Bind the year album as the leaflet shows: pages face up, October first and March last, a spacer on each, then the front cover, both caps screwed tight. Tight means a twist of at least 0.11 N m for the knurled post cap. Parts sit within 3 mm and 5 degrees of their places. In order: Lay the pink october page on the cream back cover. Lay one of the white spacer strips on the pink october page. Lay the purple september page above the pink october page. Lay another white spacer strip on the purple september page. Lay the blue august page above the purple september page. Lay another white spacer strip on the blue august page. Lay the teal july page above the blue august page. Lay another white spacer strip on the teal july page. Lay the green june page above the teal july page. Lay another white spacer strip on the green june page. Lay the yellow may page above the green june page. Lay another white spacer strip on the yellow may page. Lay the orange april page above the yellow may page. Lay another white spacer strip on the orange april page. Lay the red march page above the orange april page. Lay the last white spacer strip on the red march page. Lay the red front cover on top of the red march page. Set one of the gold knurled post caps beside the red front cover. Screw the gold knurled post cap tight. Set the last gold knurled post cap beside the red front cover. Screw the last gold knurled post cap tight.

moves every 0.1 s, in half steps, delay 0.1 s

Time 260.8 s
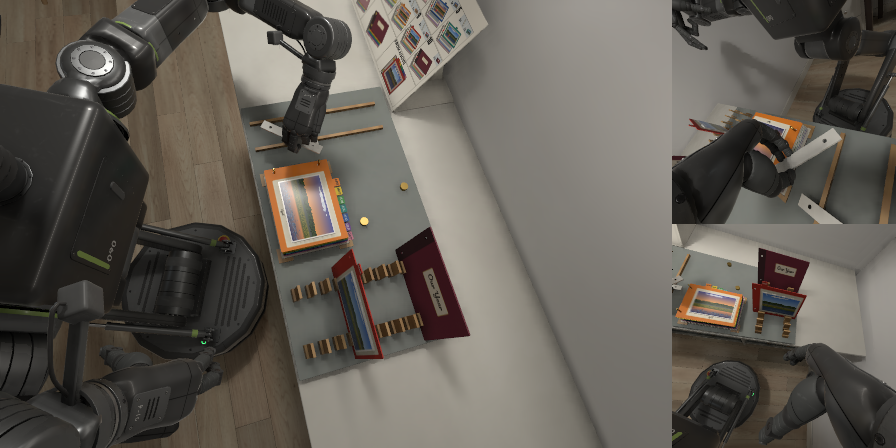C571 R454623245460588526589544491096t515488623i523606624m506606625r490540566l478539560e428603167 L493672358500600500533500594016t515469624i523438625m506437625r489458557l478458551e445633427

L505500478498462500500
L505502478500460500500
L505504476500460498500e482490509
L505508476500462498500
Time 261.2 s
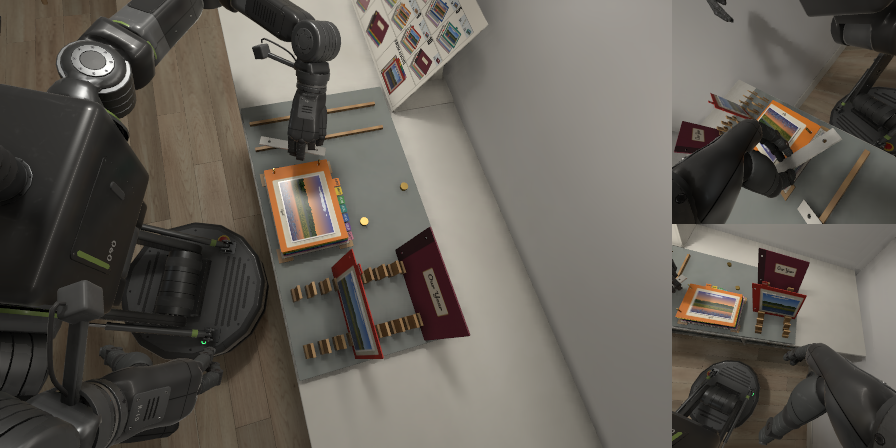C571 R454623245459588526589544491096t515488623i523606624m506606625r490540566l478539560e428603167 L494673353500600500506500600016t515469624i523438625m506437625r489458557l478458551e442632428

L505508478500462498500
L505510480500464500500
L505508482500470500500
L503506486498478500500
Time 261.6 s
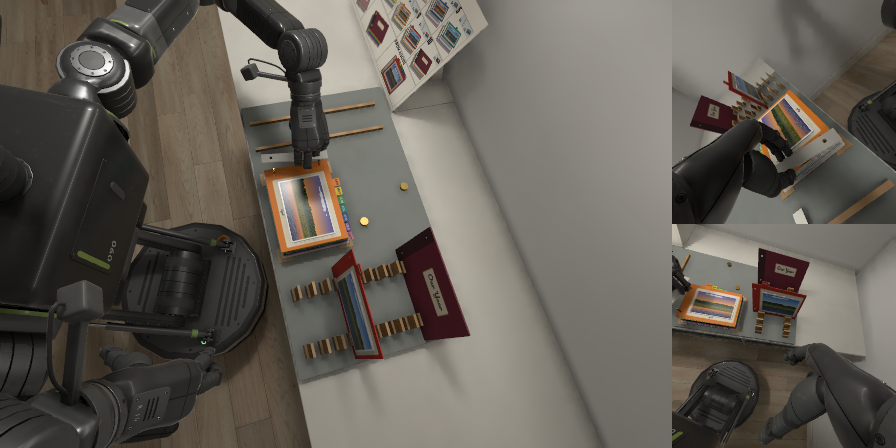C571 R454623245460588526589544491096t515488623i523606624m506606625r490540566l478539560e428603167 L496675349500600500481500598016t515469624i523438625m506437625r489458557l478458551e441632429

L502502490498486500500
hold
hold
hold
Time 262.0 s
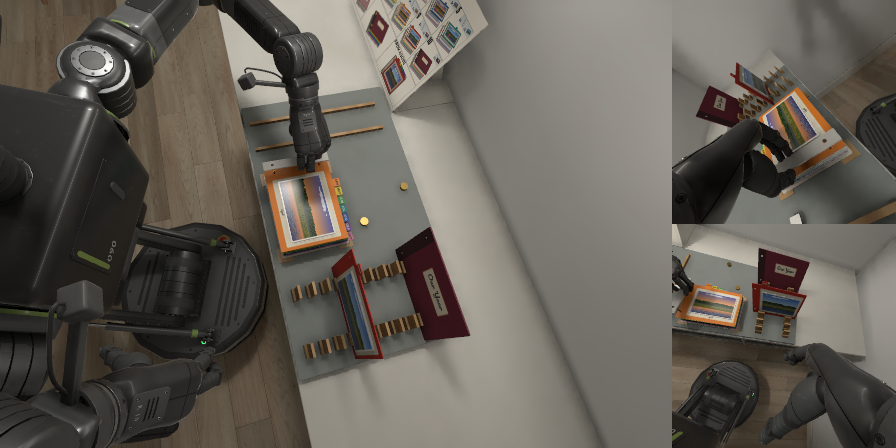C571 R454623245460588526589544491096t515488623i523606624m506606625r490540566l478539560e428603167 L496676348500600500475500597016t515469624i523438625m506437625r489458557l478458551e441632429

hold
hold
L500500500
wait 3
L500500498500498498500
hold
L500502500498498498500
L500502500
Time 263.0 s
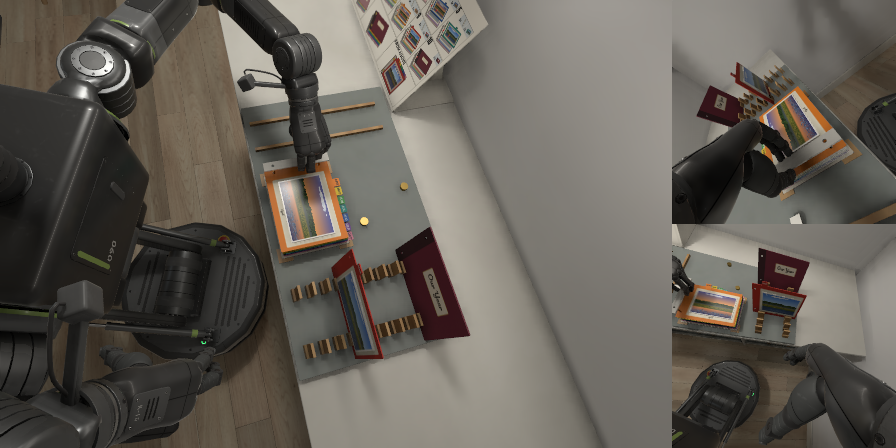C571 R454623245460588526589544491096t515488623i523606624m506606625r490540566l478539560e428603167 L496676348501600499474501597016t515469624i523438625m506437625r489458557l478458551e440632429

L500504500496498500500
hold
L500502500498498498500
hold
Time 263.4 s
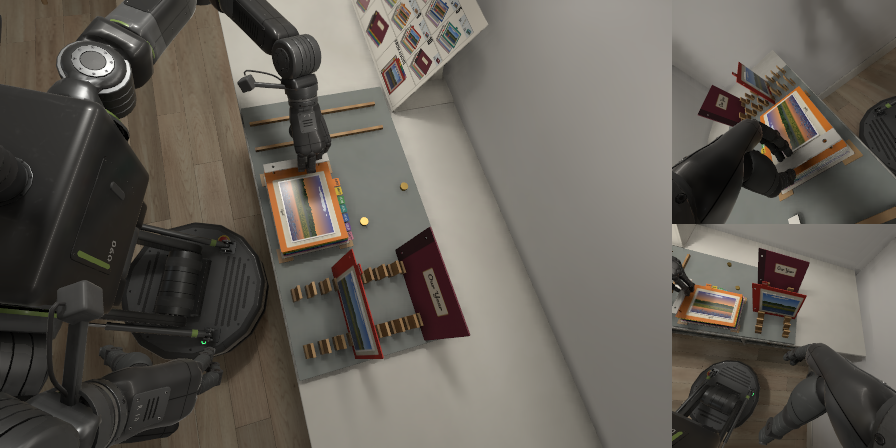C571 R454623245460588526589544491096t515488623i523606624m506606625r490540566l478539560e428603167 L496677348501600497473503596016t515469624i523438625m506437625r489458557l478458551e439632429

hold
hold
Lt499493499m500504498
L500500500
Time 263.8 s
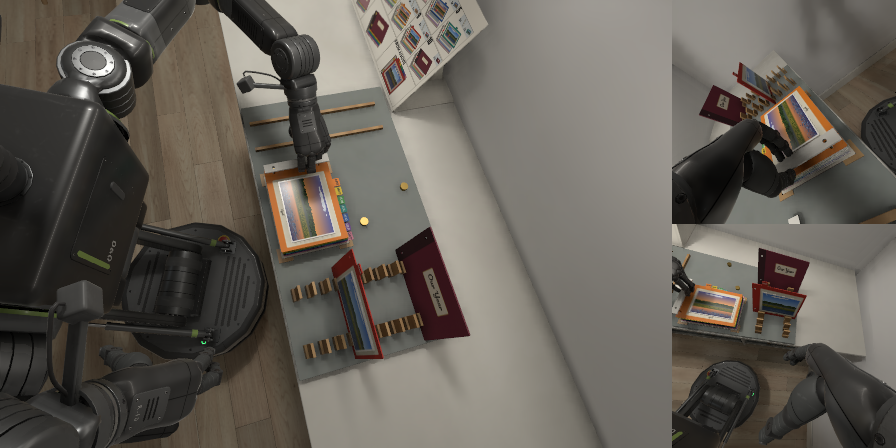C571 R454623245460588526589544491096t515488623i523606624m506606625r490540566l478539560e428603167 L496677348502600497472503596016t514469624i523438625m506437625r489458557l478458551e439632429

L500502500
L500504500
L500504498
L500504498
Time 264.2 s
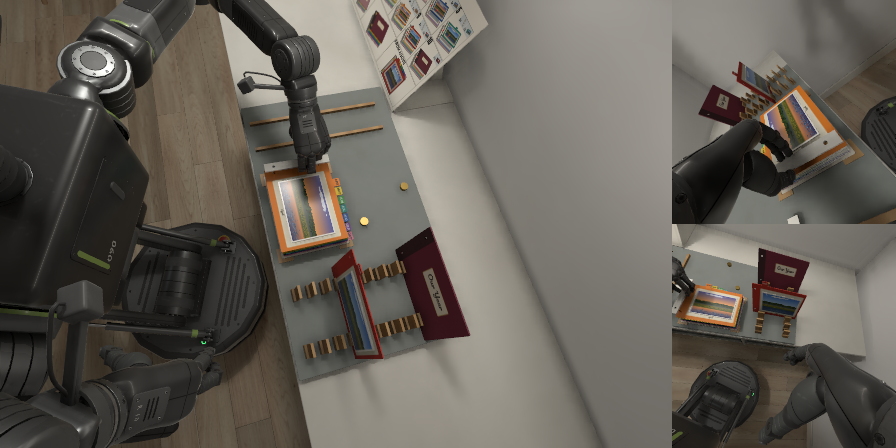C571 R454623245460588526589544491096t515488623i523606624m506606625r490540566l478539560e428603167 L496678348502600497472503596016t513469625i523438625m506437625r489458557l478458551e439632429

L498504500
L498504500t501492498
L500504500
hold
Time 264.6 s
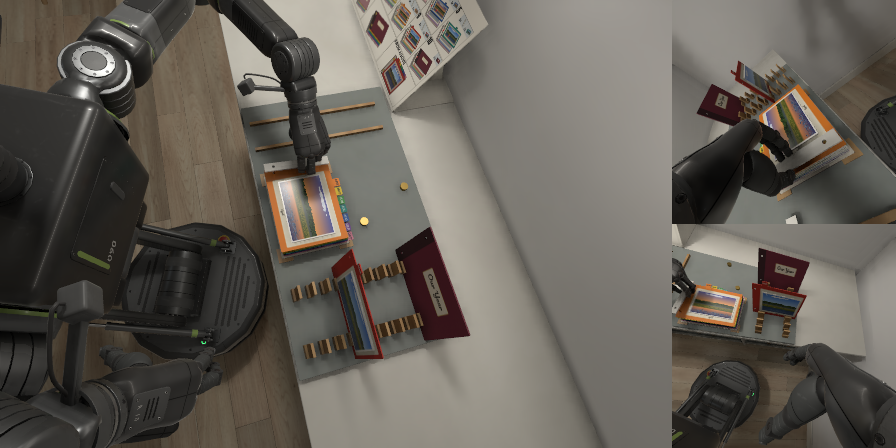C571 R454623245460588526589544491096t515488623i523606624m506606625r490540566l478539560e428603167 L496679348502600497472503596016t514469625i523438625m506437625r489458557l478458551e439632429

L500500500
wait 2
L500496500
L500494500
L500490500
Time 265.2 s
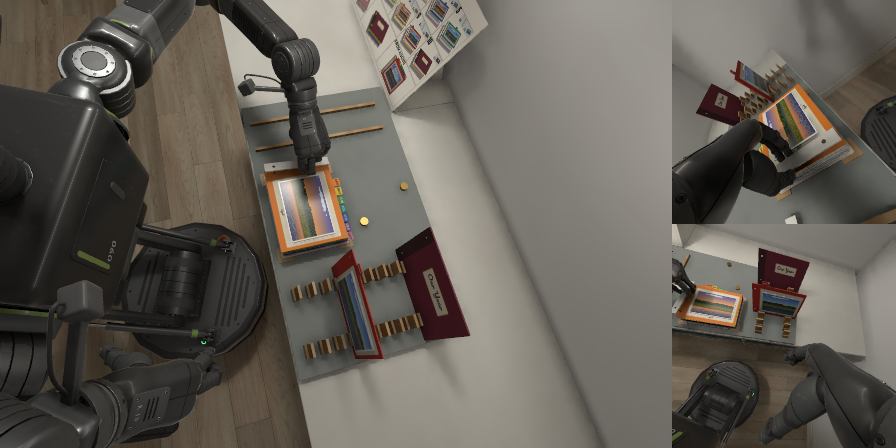C571 R454623245460588526589544491096t515488623i523606624m506606625r490540566l478539560e428603167 L496679348502600497472503596016t514469625i523438625m506437625r489458557l478458551e439632429

L498488498
L498484498
L500486500t502492498
L500488500
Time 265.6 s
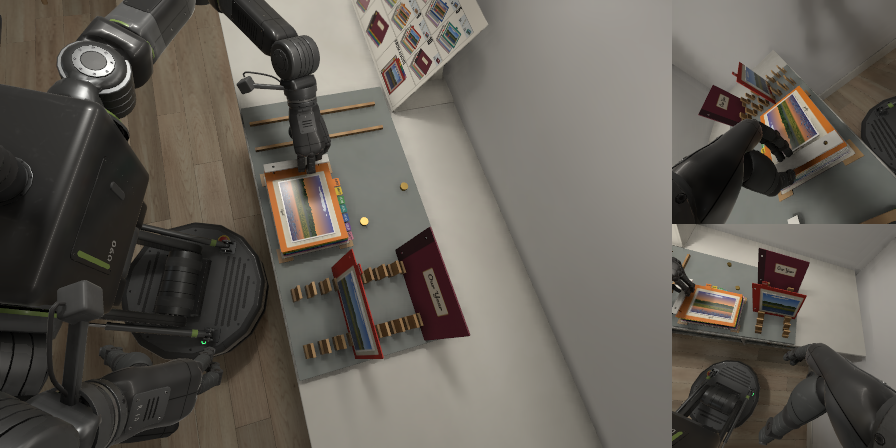C571 R454623245460588526589544491096t515488623i523606624m506606625r490540566l478539560e428603167 L496677348502600497473503596016t514469625i523438625m506437625r489458557l478458551e439632429

L500492500
hold
hold
hold
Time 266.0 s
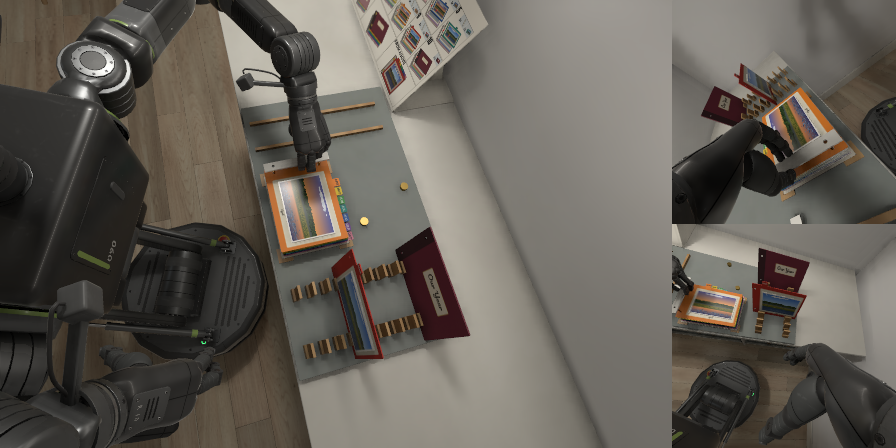C571 R454623245460588526589544491096t515488623i523606624m506606625r490540566l478539560e428603167 L496676348502600497472503596016t515469625i523438625m506438625r489458557l478458551e439632429

hold
L500498498502500502500
L500500498
L500502498504500504500
L500504498504500504500
L500502498504500504500
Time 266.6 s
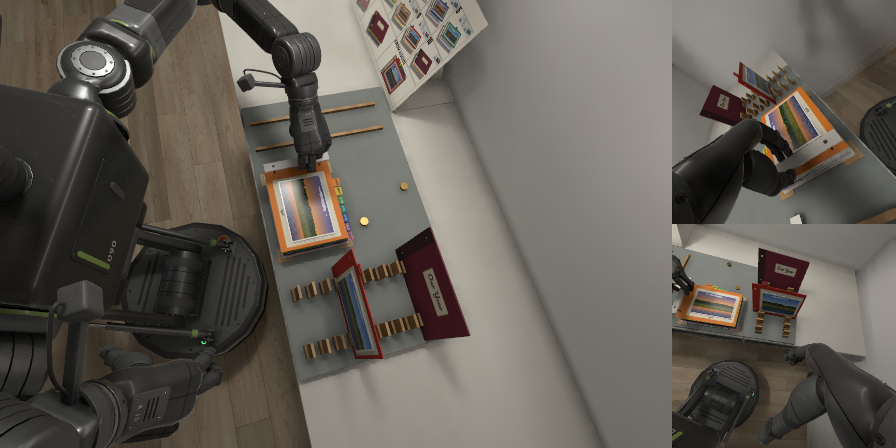C571 R454623245460588526589544491096t515488623i523606624m506606625r490540566l478539560e428603167 L496676348500600499472501596016t515469625i523438625m506438625r489458557l478458551e441632429

L500502500
L500502500502498502500
hold
hold
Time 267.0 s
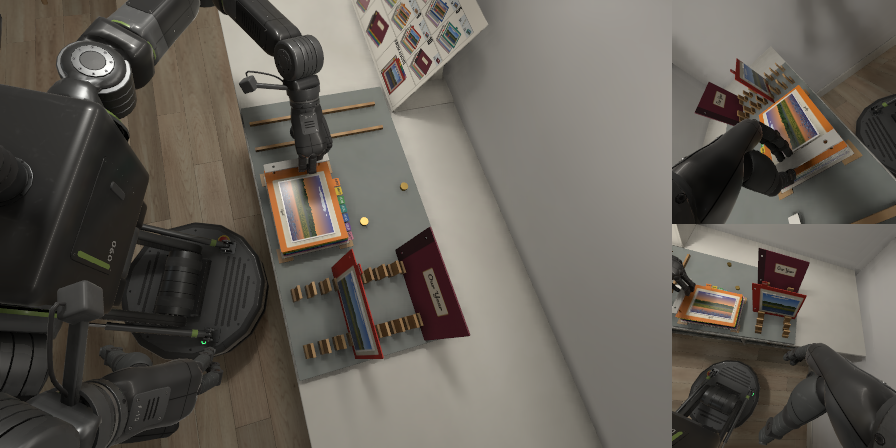C571 R454623245460588526589544491096t515488623i523606624m506606625r490540566l478539560e428603167 L496677348498600501472499596016t515469625i523438625m506438625r489458557l478458551e442632428

hold
L500500498
hold
L498502500
L498502500500502500500
L498504500
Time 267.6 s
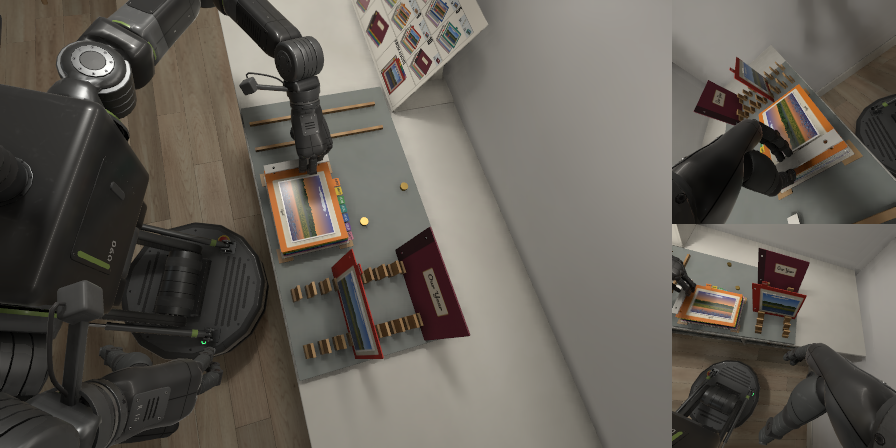C571 R454623245460588526589544491096t515488623i523606624m506606625r490540566l478539560e428603167 L496678348498600501472499596016t515469625i523438625m506438625r489458557l478458551e442633428

L500506500
L500506500
L500504500
L500502498
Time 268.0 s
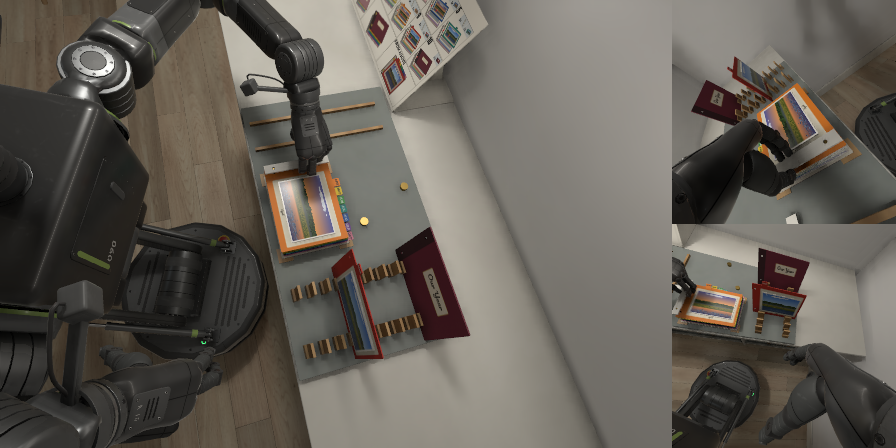C571 R454623245460588526589544491096t515488623i523606624m506606625r490540566l478539560e428603167 L496679348498600501472499596016t515469625i523438625m506438625r489458557l478458551e442633428

L500502498
hold
hold
hold
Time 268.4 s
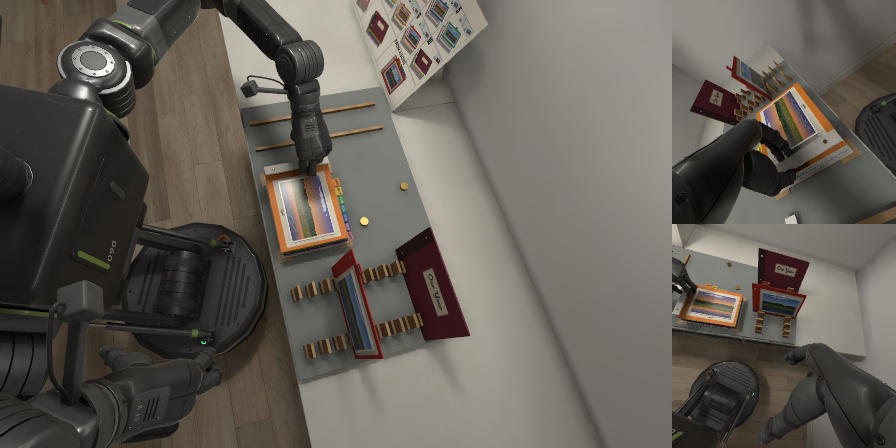C571 R454623245460588526589544491096t515488623i523606624m506606625r490540566l478539560e428603167 L496679347498600501472499596016t515469625i523438625m506438625r489458557l478458551e442633428

L498500500
L498502500
L498504500
L500506500
L500506500
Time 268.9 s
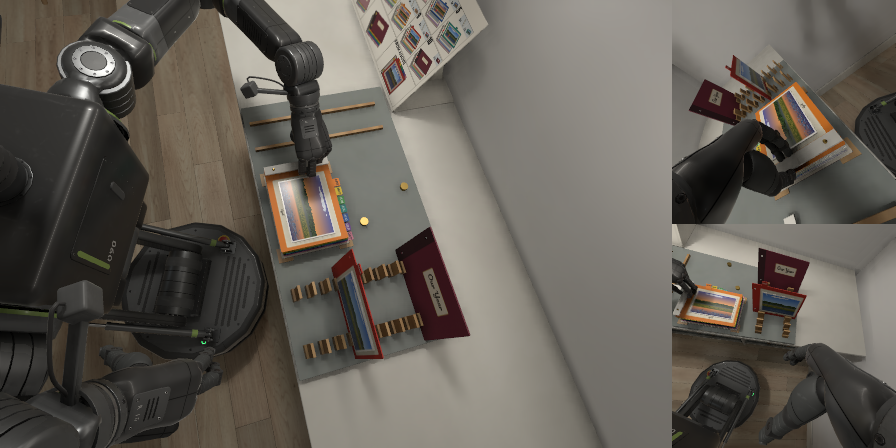C571 R454623245460588526589544491096t515488623i523606624m506606625r490540566l478539560e428603167 L496680347498600501472499596016t515469625i523438625m506438625r489458557l478458551e442633428

L500504500t500491497m500503499
hold
hold
hold
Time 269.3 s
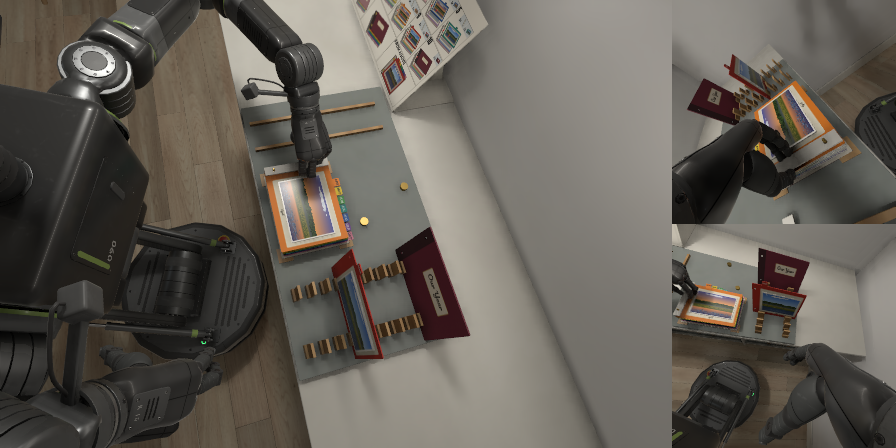C571 R454623245460588526589544491096t515488623i523606624m506606625r490540566l478539560e428603167 L496681348498600501472499596016t514468624i523438625m507437625r489458557l478458551e442633428

L500500500t500496499i500502499m500502499
Lt500500501i500501500m500501500
Lt500501500i500499500m500499500
L498498500500498500500t500501500i500498500m500498500
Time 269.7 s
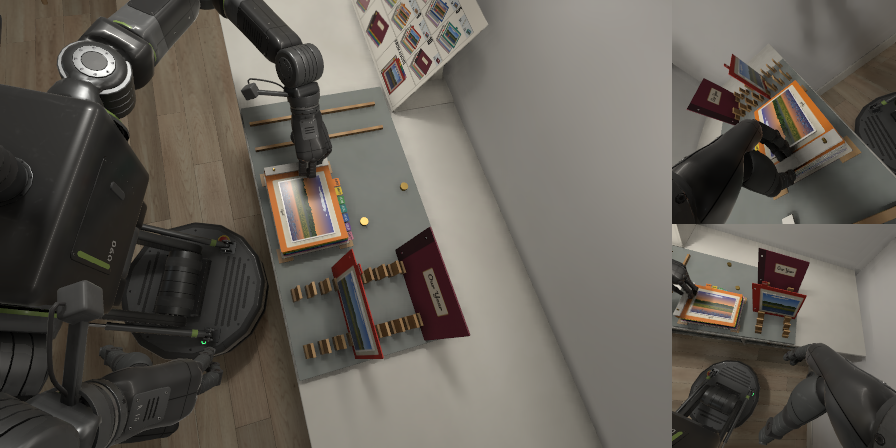C571 R454623245460588526589544491096t515488623i523606624m506606625r490540566l478539560e428603167 L496681348498600501472499596019t514470625i524437625m507437625r489458557l478458551e442633428

L500490498t500502499i500497500m500497500
L502478496498496500500t500503500i500497500m500497500
L506466488496492500500r500500502l500501502
L509458478494486502500t501502500l500501503
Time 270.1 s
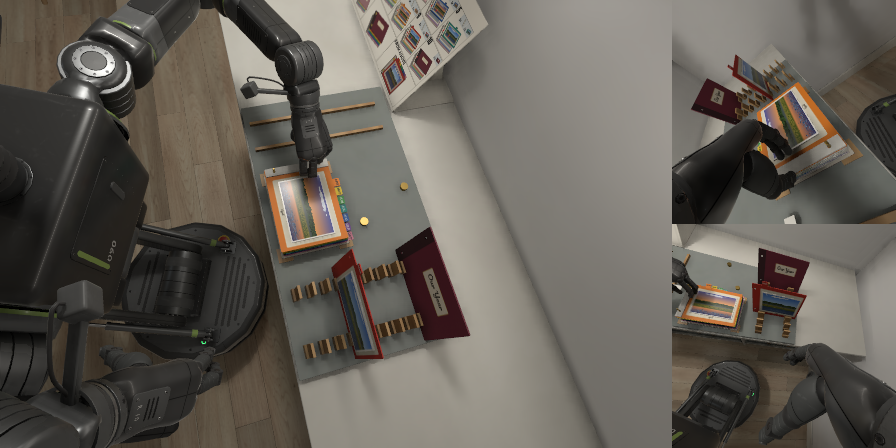C571 R454623245460588526589544491096t515488623i523606624m506606625r490540566l478539560e428603167 L497678347498600499469500595024t514473624i524434625m507433625r489458557l478458552e442633428

L515456465492478504500t501501500r500502506l501502505
L520454457490470504500r500500504l501501503e528490489
L522458453488466504500r500499504
L522460451488464504500r500500502l500500502
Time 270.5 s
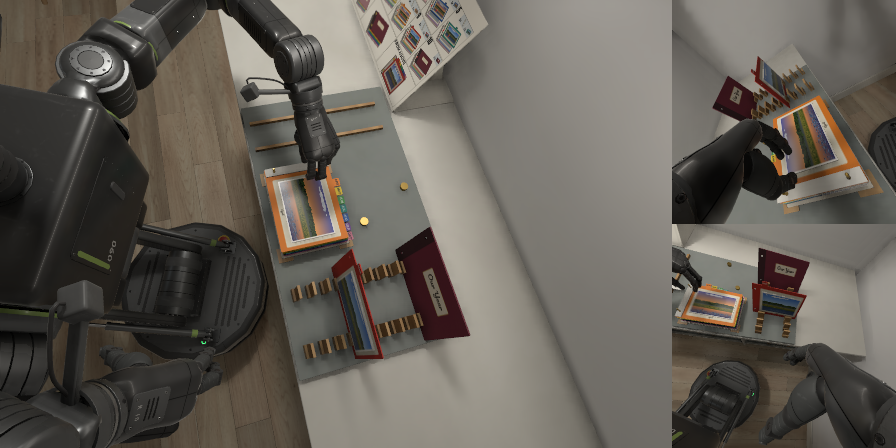C571 R454623245460588526589544491096t515488623i523606624m506606625r490540566l478539560e428603167 L501669338496600492451505587026t515474624i524433625m507433625r490458562l478460556e447631426

L522464451488464506500r500500502
L524462451488464504500
L522462451488464504500r500500501l501500501
L522462449486464505500r500501501
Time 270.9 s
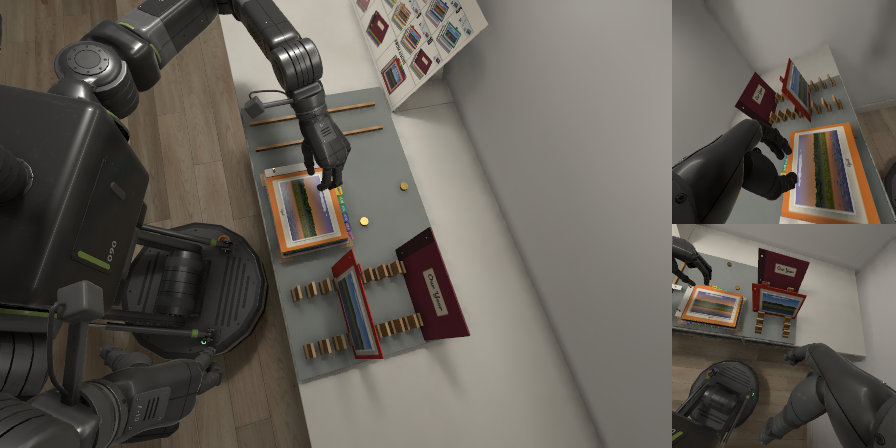C571 R454623245460588526589544491096t515488623i523606624m506606625r490540566l478539560e428603167 L505662328495598483431509572026t515474624i524433625m507433625r490458564l478460558e455631422

L522462449486464505500
L522462449488464504500r500501501l500501501
L520462451488464506500
L522462451486464507500
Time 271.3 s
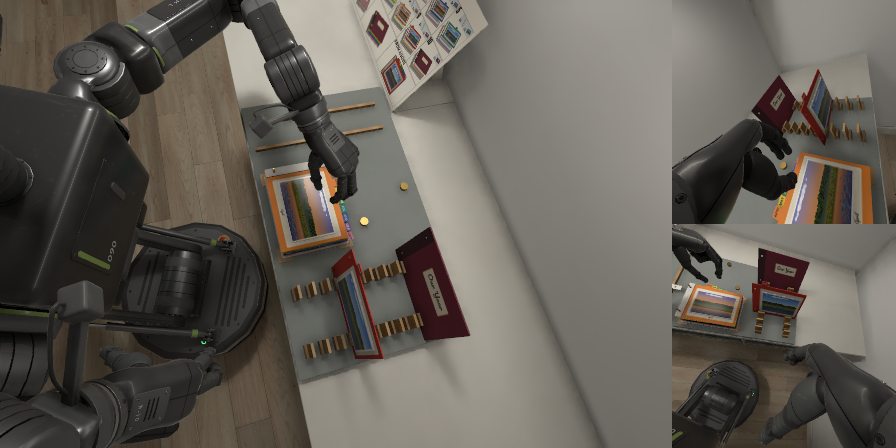C571 R454623245460588526589544491096t515488623i523606624m506606625r490540566l478539560e428603167 L510654317496596473415511551026t515474624i524433625m507433625r490460566l478461559e464630415

L522462451486464505500
L520462449488464504500
L520464449488464504500e548478448
L522466451488464504500
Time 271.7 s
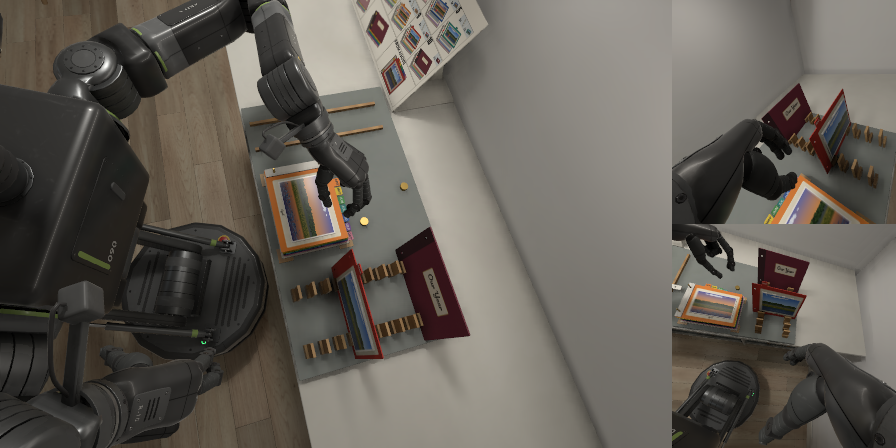C571 R454623245459588526589544491096t515488623i523606624m506606625r490540566l478539560e428603167 L515647307501593464404511527026t515474624i524433625m507433625r490460566l478461559e474627405

L520470451488464504500
L520476451488464506500
L520484451488464504500
L520492449488464504500
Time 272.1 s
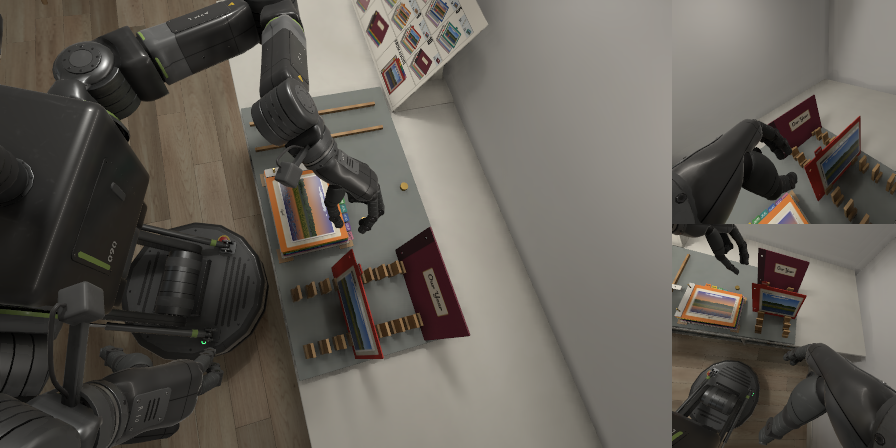C571 R454623245459588526589544491096t515488623i523606624m506606625r490540566l478539560e428603167 L520642296507590458400508501026t515474624i524433625m507433625r490460566l478461559e483624393

L518498449488466504500
L516506447488468504500
L514514451490476502500e524502437
L510520458494482502500e518502449
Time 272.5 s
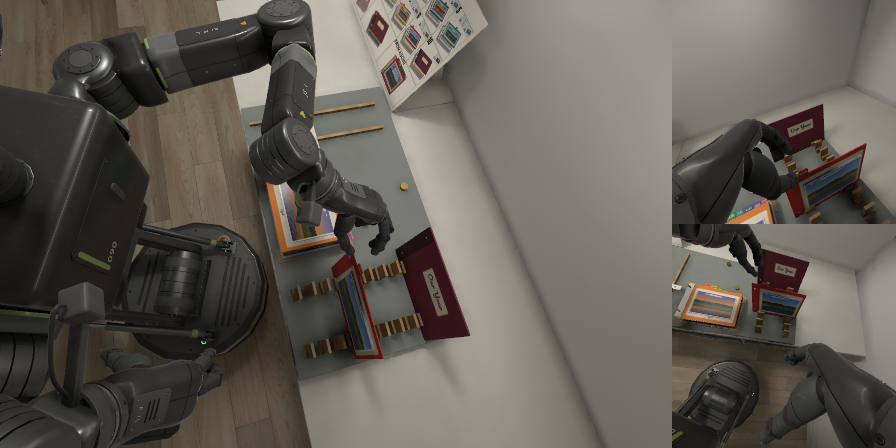C571 R454623245459588526589544491096t515488623i523606624m506606625r490540566l478539560e428603167 L524643285514587453402504479026t515474624i524433625m507433625r490460566l478461559e489624379

L505520468
L501516478498496500500
L500510490
hold
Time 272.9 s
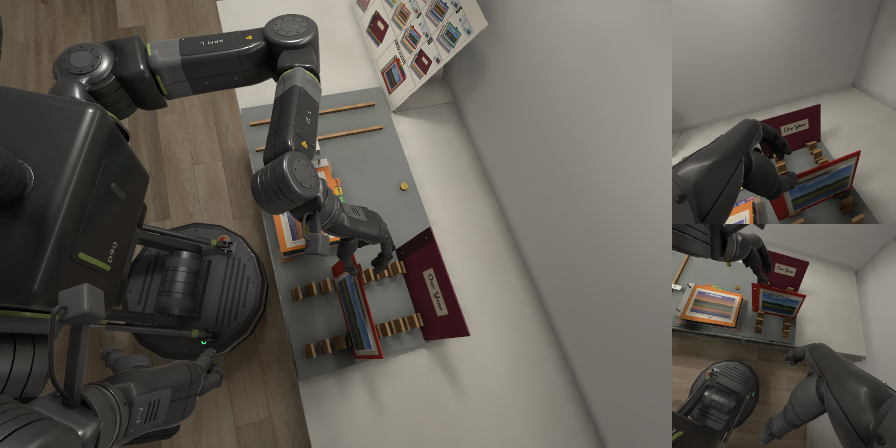C571 R454623245459588526589544491096t515488623i523606624m506606625r490540566l478539560e428603167 L525647280515587452403503475026t515474624i524433625m507433625r490460566l478461559e491625374

hold
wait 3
L496496504
hold
hold
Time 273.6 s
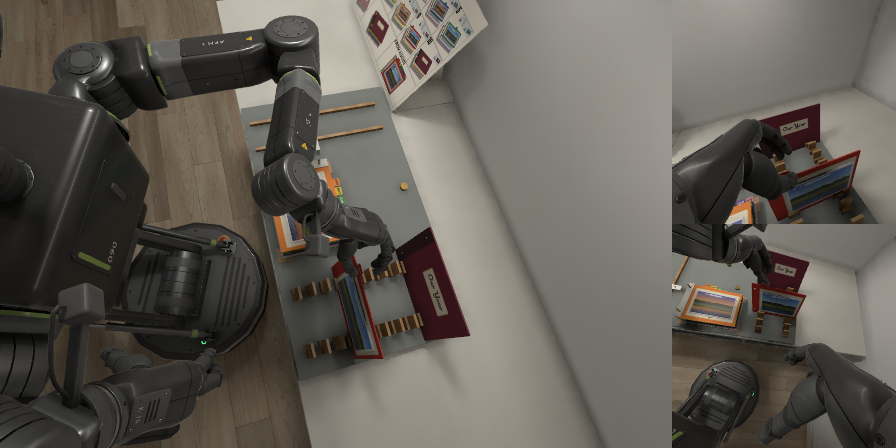C571 R454623245459588526589544491096t515488623i523606624m506606625r490540566l478539560e428603167 L525647280515586452403503475026t515474624i524433625m507433625r490460566l478461559e491625374

hold
L498502502t500497500i500503500m500503500
L496506502t500495500i500505500m500505500
L496514502t500495500i500505500m500505500
L494516502t500498500i500501500m500501500
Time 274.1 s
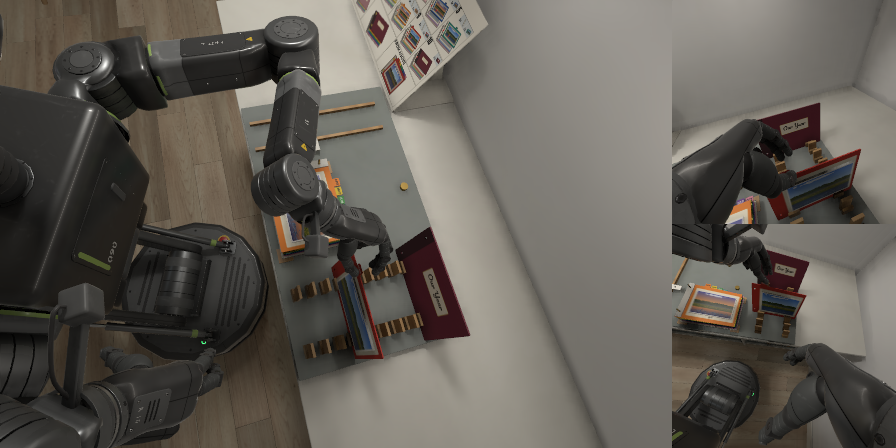C571 R454623245459588526589544491096t515488623i523606624m506606625r490540566l478539560e428603167 L525649280516586452403503475017t515469624i524438625m507437625r490460566l478461559e491626374

L494518502t501494498i500503499m500503499r500500498l501499499
L494518502t500499500i500501500m500501500r500500501l501500500
L494516504500500502500t500496499i500503499m500503499r500500499l501500499
L494510504498500504500t500495499i499503499m499503499r500500497l500500497
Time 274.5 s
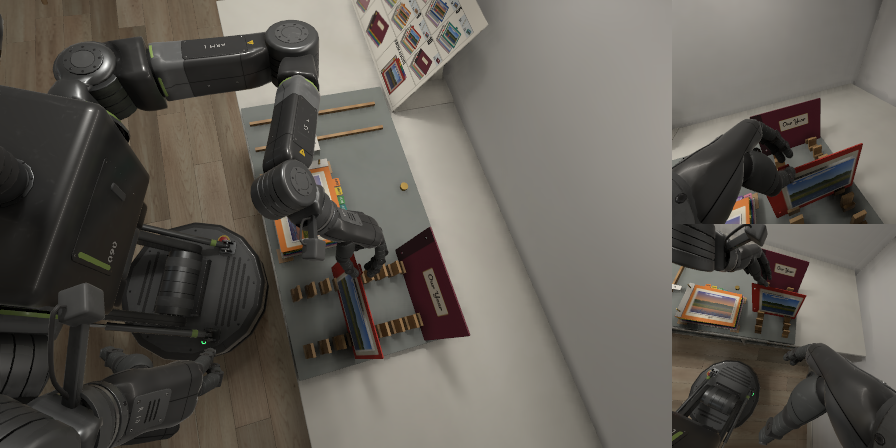C571 R454623245459588526589544491096t515488623i523606624m506606625r490540566l478539560e428603167 L524653280515587452403503475012t515466624i524440625m507439625r490460566l479461559e490628374

L494504504498500506500t500501500i500499500m500500501r500500501l500500501
L494502504498500508500t500503501m500499501r500500502l500500502
L494500506498500508500l500500502
L494500506496500508500
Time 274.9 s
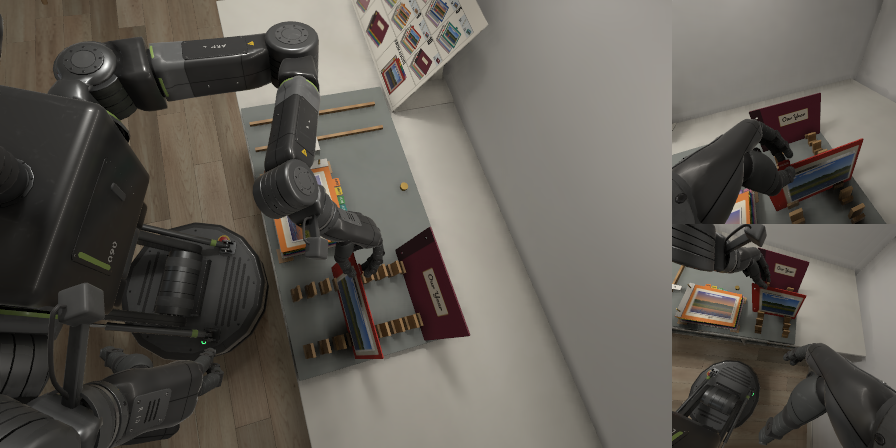C571 R454623245459588526589544491096t515488623i523606624m506606625r490540566l478539560e428603167 L523654280511587451403498475012t515467624i524439625m506440625r490460566l478461560e490629375

L494500506496500508500
L492500506498500510500
L492500504498500510500
L494500504498500508500
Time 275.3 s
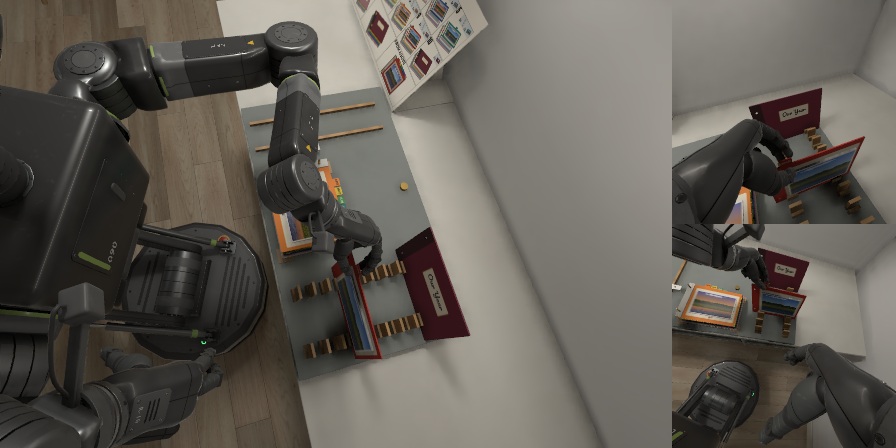C571 R454623245459588526589544491096t515488623i523606624m506606625r490540566l478539560e428603167 L522654281505586450404491475013t515467624i524439625m506440625r490460566l478461560e490630376

L496500504498500506500
L496498504498500504500
hold
hold
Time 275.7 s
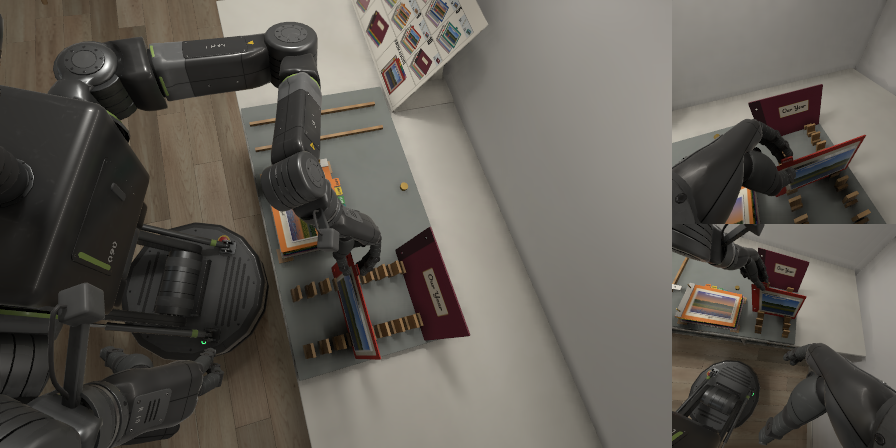C571 R454623245459588526589544491096t515488623i523606624m506606625r490540566l478539560e428603167 L521654281502586449404487475013t515467624i524439625m506439625r490460566l478461560e490630376

hold
L498498502t500495500i500504500m500505500
hold
L500498504t500495500i500504500m500505500
L502498504t500496500i500504500m500501499
L502498504t500496500i500504500
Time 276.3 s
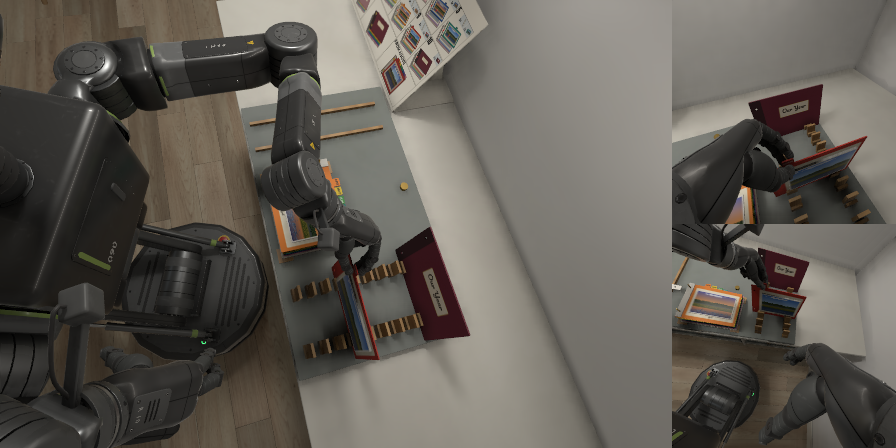C571 R454623245459588526589544491096t515488623i523606624m506606625r490540566l478539560e428603167 L522655281502586449404487475003t515462624i524443625m506444626r490460566l478461560e490630376

Lt500496500i500504500m500499500
L500498502t500498499i500501500m500501500
Lt501491496i499504498m500504498r500500498l501500498
Lt501485494i498507497m499508497r500500497
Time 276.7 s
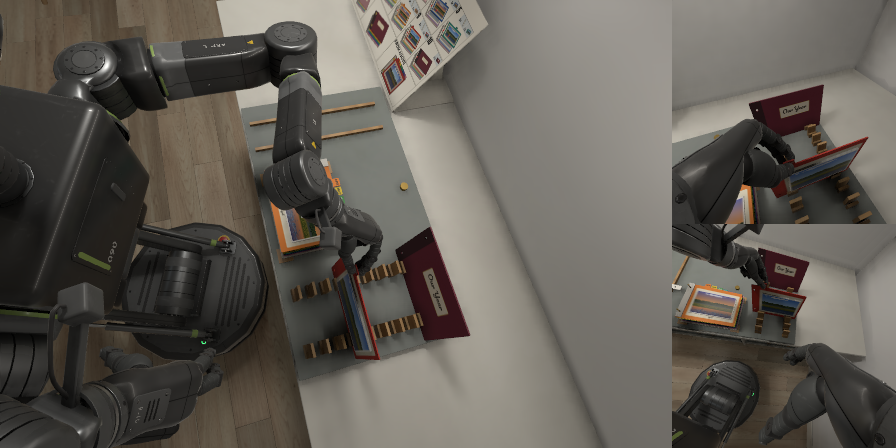C571 R454623245460588526589544491096t515488623i523606624m506606625r490540566l478539560e428603167 L522655282502586449404487475000t515460624i524445626m506444625r490460566l478461560e490630376

Lt502483493i498508496m499508496r500500497l501500497
L498490502i498509497m499507497r500500497
L500478504r500500497l501500497e500482500
L502462506r500500497
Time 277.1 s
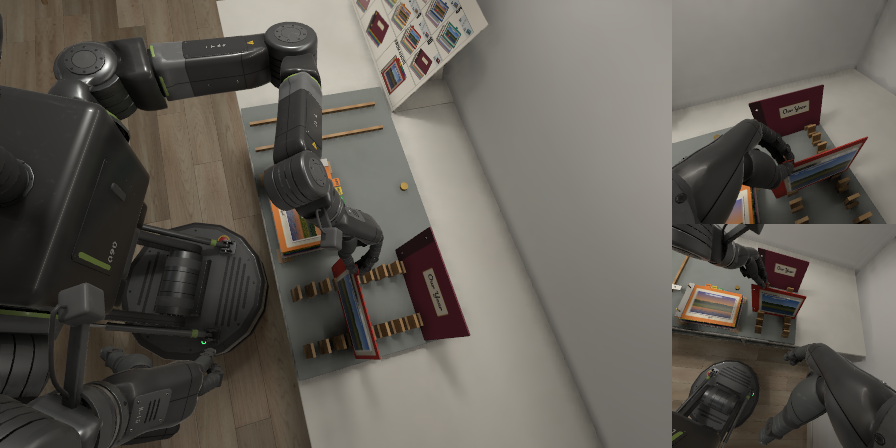C571 R454623245459588526589544491096t515488623i523606624m506606625r490540566l478539560e428603167 L522654282502586449404487475000t515458624i524446625m506446624r490460562l479461556e490629376

L502450510r500500497l500499498
L499440524i498508496r500499497l500500498
L498434540
L494438560498500504500r500499498l500499498
